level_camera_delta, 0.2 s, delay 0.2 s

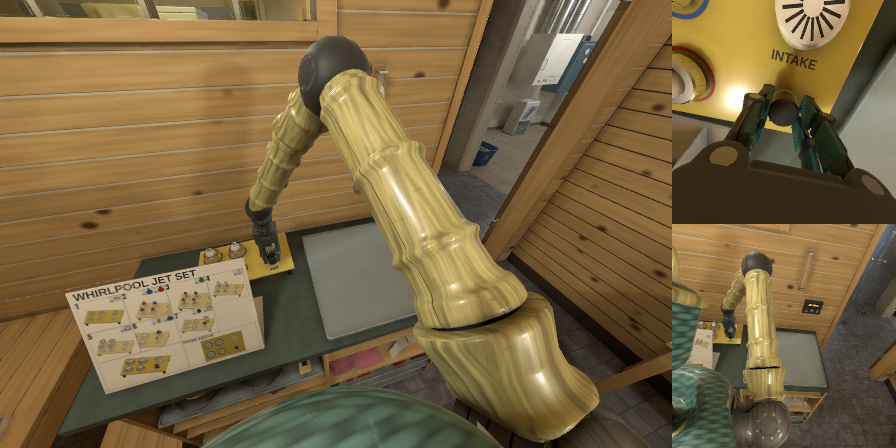R -254 661 596, -1 100 0, 96 1 28, 35. Base. Head -22 40. Camera 753, 0 64 77, 100 0 0

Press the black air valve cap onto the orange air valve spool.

R500499500500500499523 B500500500 E501500
